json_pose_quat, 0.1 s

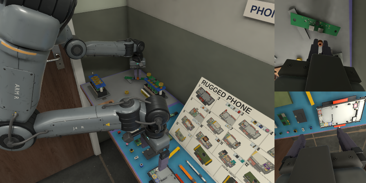R 241 -330 926, 0 0 -100, 0 -100 0, 94. L 521 242 844, 0 0 -100, 88 -48 0, 15. Base. Camera 0 -640 1497, 40 69 -60, 86 -51 -2
{"right": {"position": [0.241, -0.330, 0.926], "rotation": [0.000, 1.000, 0.000, 0.000], "gripper": 0.094}, "left": {"position": [0.521, 0.242, 0.844], "rotation": [0.001, 0.861, 0.508, 0.000], "gripper": 0.015}, "base": [0.000, 0.000, 0.000]}

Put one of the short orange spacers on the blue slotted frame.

{"right": {"position": [0.240, -0.330, 0.925]}, "left": {"position": [0.490, 0.270, 0.863], "rotation": [0.001, 0.843, 0.538, 0.000], "gripper": 0.012}}
